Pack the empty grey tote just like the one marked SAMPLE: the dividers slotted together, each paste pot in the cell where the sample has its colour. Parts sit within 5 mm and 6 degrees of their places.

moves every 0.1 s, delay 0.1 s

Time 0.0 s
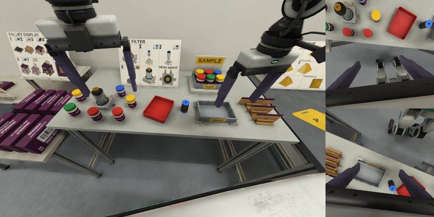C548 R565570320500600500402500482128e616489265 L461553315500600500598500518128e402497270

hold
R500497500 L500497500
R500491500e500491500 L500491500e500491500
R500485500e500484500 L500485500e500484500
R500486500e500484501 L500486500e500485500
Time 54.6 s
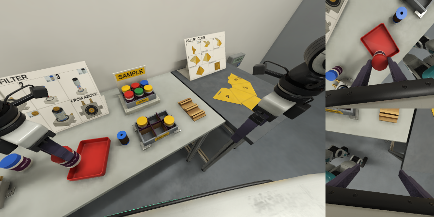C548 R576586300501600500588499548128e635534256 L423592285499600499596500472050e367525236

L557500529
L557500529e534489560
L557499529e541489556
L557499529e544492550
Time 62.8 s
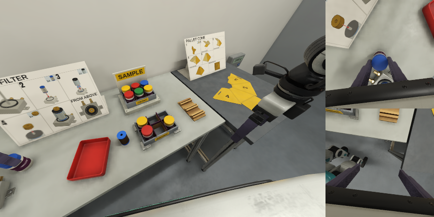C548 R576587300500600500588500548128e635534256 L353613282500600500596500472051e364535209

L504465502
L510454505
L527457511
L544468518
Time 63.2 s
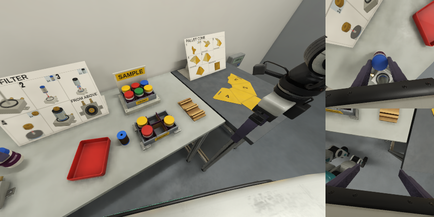C548 R576586300500600500588500548128e635534256 L356597284500600500596500473051e364534208

Re500500499 L553480522e500489524
L557489523e501486528
L558494524
L559499523
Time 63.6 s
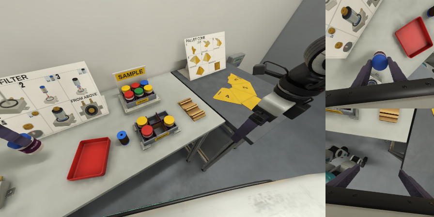C548 R576587300500600500588500548128e635534256 L380589293499600500596501472051e364530218

L559500524
L559500524
L559500523
L559500523e519489546
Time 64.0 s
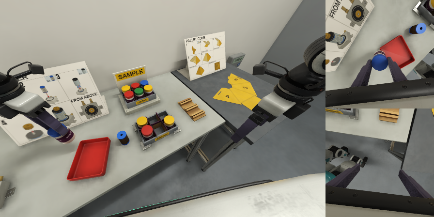C548 R576587300500600500588499548128e635534256 L406589304499600499596500472051e368526236

L559499524e524488547
L559499524e528490546
L559499524e532494545
L558499524e537493543
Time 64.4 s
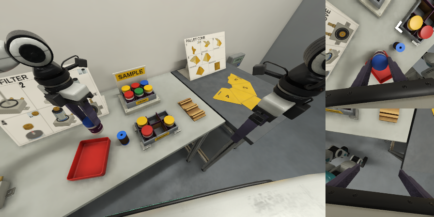C548 R576587300501600500588499548128e635534256 L432589314500600499596500472051e378521258

L558500523
L558500523
L558500523
L558499524e551498530
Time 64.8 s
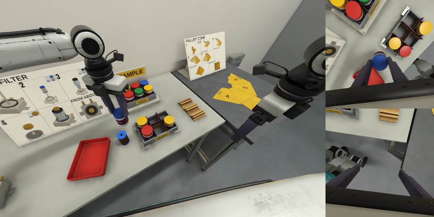C548 R576587300501600500588499548128e635534256 L458589324500600499596500472051e396519276

L558500524e554499526
L558501524e557502522
L555503523e558504517
L551505522
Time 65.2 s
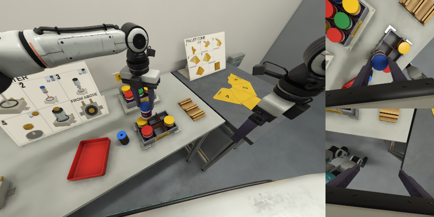C548 R576587300500600500588499548128e635534256 L484590334500600499596500472051e421520288

L542509518
L531511514
L516512509
L505510504
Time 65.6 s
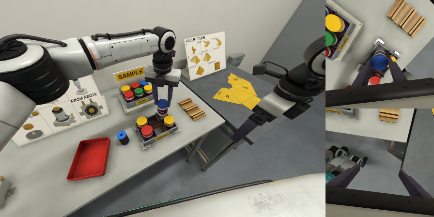C548 R576587300500600500588500548128e635534256 L501594341500600499596500472051e443524292

L499506502
hold
hold
hold
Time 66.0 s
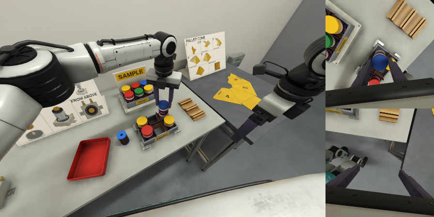C548 R576587300500600500588500548128e635534256 L501597342500600500596500472051e445526292

L500499500
hold
L500498500
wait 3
L500501501
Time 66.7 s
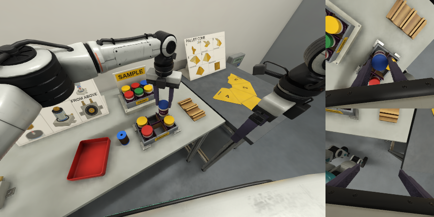C548 R576587300500600500588500548128e635534256 L501596342500600500596500472051e445526292

L500504501
L500510501
L500515501
L500521500
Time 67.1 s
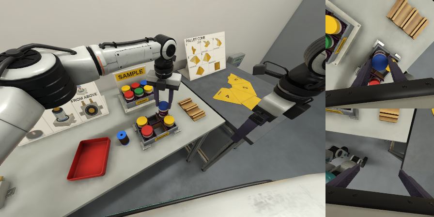C548 R576587300500600500588500548128e635534256 L501599342500600500596500472051e445527292

L500524500
L499522500
L500517500e501506500
L500512500e502501500
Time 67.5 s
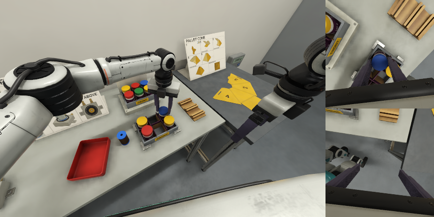C548 R576587300500600500588500548128e635534256 L501609342500600500596500472051e445533292

L500507500500500500511e501502500
L500503500
hold
hold
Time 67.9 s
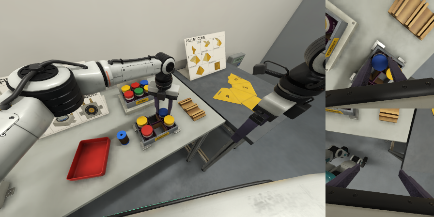C548 R576586300500600500588500548128e635534256 L501612342500600500596500472058e446533292

hold
hold
L500491500
L499480499500500500516
L492466495
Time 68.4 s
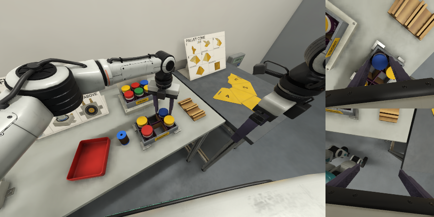C548 R576586300500600500588500548128e635534256 L501609342500600500596500472072e446533292

L483456488
L469462478e455473494
L456475468e442476489
L449487463
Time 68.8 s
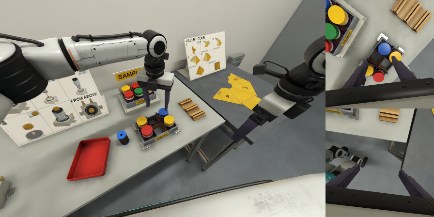C548 R576587300500600500588500548128e635534256 L491593335500600501596500472078e433523291

L447496461
L447500461
L446501461
L446501461e448497464
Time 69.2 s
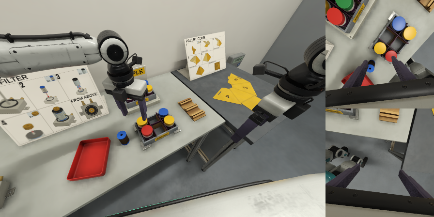C548 R576587300500600500588500548128e635534256 L468591318501600501596500472078e406519282

L446501461
L447500460
L446501460
L446501461
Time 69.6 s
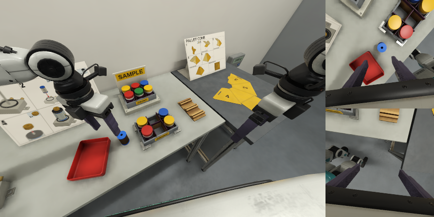C548 R576587300500600500588500548128e635534256 L444591301501600501596500472078e383520263

L446501461
L446501461
L446501461
L447501460
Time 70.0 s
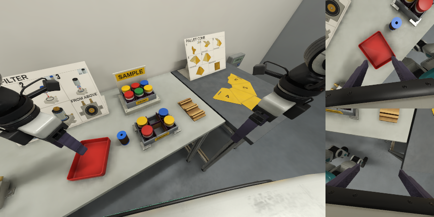C548 R576587300500600500588500548128e635534256 L421591284501600501596499472078e367526236

L448500459
L448500459
L448501458e511524431
L449501457e517526437
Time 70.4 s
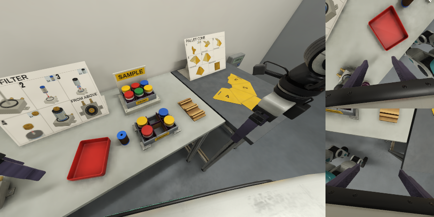C548 R576587300500600500588500548128e635534256 L398591267501600501596499472078e365535203

L451501456e522521442
L451502455e525506447
L451503454e527490451
L453509455e528482456
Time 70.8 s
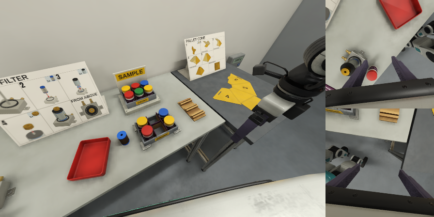C548 R576587300500600500588500548128e635534256 L377592248501600501596499472078e374543177

L456517459
L467525470
L480530482
L490526491
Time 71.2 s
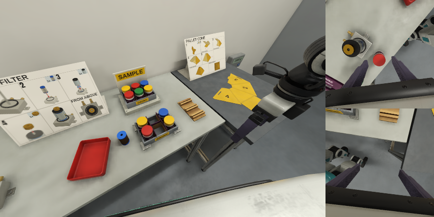C548 R576587300500600500588500548128e635534256 L361600233501600500596499472078e385538162

L496517496
L499508499
hold
L500500500
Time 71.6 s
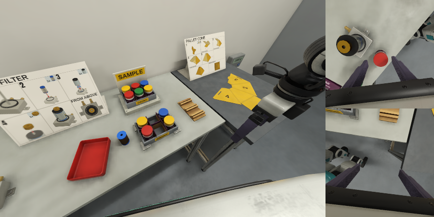C548 R576587300500600500588500548128e635534256 L359607231500600500596500472078e386538161

hold
L500501500
L501507500
L501513499
L502515499e501503499
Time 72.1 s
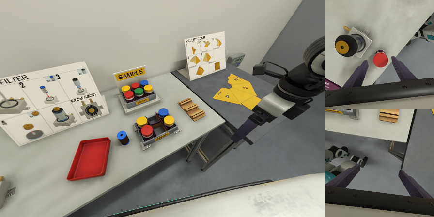C548 R576587300500600500588500548128e635534256 L359609231500600500596500472078e386538161

L502513499e502506498
L501507500e501504499
Le500499500
hold
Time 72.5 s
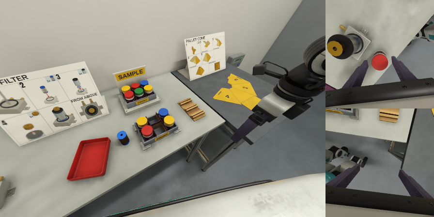C548 R576587300500600500588500548128e635534256 L360613231500600500596500472078e386539161

L500500500500500500463
L500501500
hold
hold
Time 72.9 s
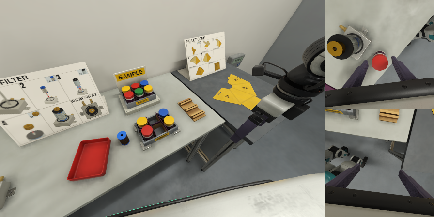C548 R576587300500600500588500548128e635534256 L360614231500600500596500472072e386539161

hold
hold
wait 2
L500492500
L500481500
